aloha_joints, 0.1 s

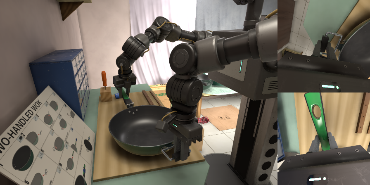R joints 110 -8 -132 57 -78 27 43, 643 -132 128, 8 -31 -95, -96 -27 0, 29. L joints 116 41 -124 105 -69 14 -14, 514 334 104, 0 0 -100, 27 -96 0, 19. Torso joints 599. Base. Camera 698 729 475, -15 -92 -36, -98 17 -5
[2.018, 0.723, -2.162, 1.835, -1.212, 0.249, -0.237, 0.17, 1.913, -0.144, -2.296, 0.993, -1.358, 0.479, 0.757, 0.26, 0.599, 0.000, 0.000, 0.000]

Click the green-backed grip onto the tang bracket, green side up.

[2.015, 0.716, -2.159, 1.830, -1.208, 0.251, -0.237, 0.00, 1.907, -0.153, -2.292, 0.986, -1.352, 0.488, 0.756, 0.00, 0.598, 0.000, 0.000, 0.000]
